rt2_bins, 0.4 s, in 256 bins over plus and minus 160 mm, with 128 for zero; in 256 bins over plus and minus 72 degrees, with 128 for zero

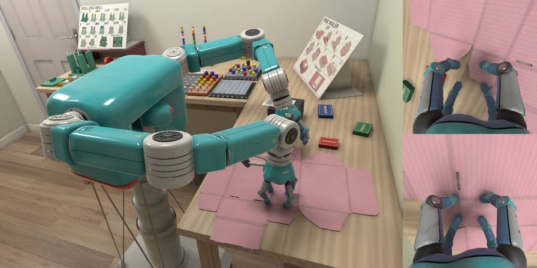R 523 -53 15, 1 0 -100, 64 77 0, 52, tips 0 -33 123, 32 0 123, 0 32 123, -32 0 123. L 527 187 45, 38 -16 -91, -40 -91 0, 49, tips 0 31 123, 31 0 123, 0 -31 123, -41 0 125. Base. Camera 647 -653 609, -42 74 -52, 90 43 -11

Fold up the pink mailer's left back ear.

0 128 128 128 128 128 128 145 128 129 127 128 128 128 128 128 128 128 128 128 129 115 145 128 128 128 154 128 128 128 128 128 128 128 128 128 133 128 126 128 128 128
